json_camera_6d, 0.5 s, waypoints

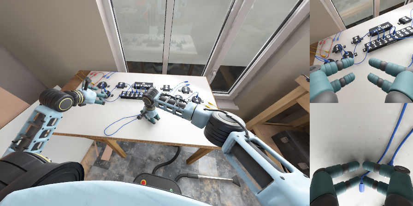R -32 98 669, -6 58 81, -72 -59 37, 4, tips 19 -11 108, 19 10 108, -19 10 108, -19 -10 108. L -300 -53 570, 16 -20 97, 90 44 -6, 26, tips 19 21 109, 19 -21 109, -19 -21 109, -19 21 109. Base. Head 12 50. Camera 589, 0 -63 -77
{"right": {"position": [-0.032, 0.098, 0.669], "rotation": [-0.696, 0.556, -0.454, -0.716, -0.591, 0.373], "gripper": 0.004, "thumb": [0.019, -0.011, 0.108], "index": [0.019, 0.010, 0.108], "middle": [-0.019, 0.010, 0.108], "ring": [-0.019, -0.010, 0.108]}, "left": {"position": [-0.300, -0.053, 0.570], "rotation": [0.415, -0.876, -0.247, 0.896, 0.441, -0.058], "gripper": 0.026, "thumb": [0.019, 0.021, 0.109], "index": [0.019, -0.021, 0.109], "middle": [-0.019, -0.021, 0.109], "ring": [-0.019, 0.021, 0.109]}, "base": [0.000, 0.000, 0.000], "head": [0.208, 0.881]}

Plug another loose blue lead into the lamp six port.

{"right": {"position": [-0.032, 0.102, 0.673], "rotation": [-0.706, 0.547, -0.449, -0.705, -0.603, 0.373], "gripper": 0.000, "thumb": [0.019, -0.007, 0.109], "index": [0.019, 0.007, 0.109], "middle": [-0.019, 0.012, 0.109], "ring": [-0.019, -0.008, 0.109]}, "left": {"position": [-0.300, -0.053, 0.570], "rotation": [0.420, -0.872, -0.249, 0.893, 0.447, -0.059], "gripper": 0.026, "thumb": [0.019, 0.021, 0.109], "index": [0.019, -0.021, 0.109], "middle": [-0.019, -0.021, 0.109], "ring": [-0.019, 0.021, 0.109]}, "base": [0.000, 0.000, 0.000], "head": [0.208, 0.881]}
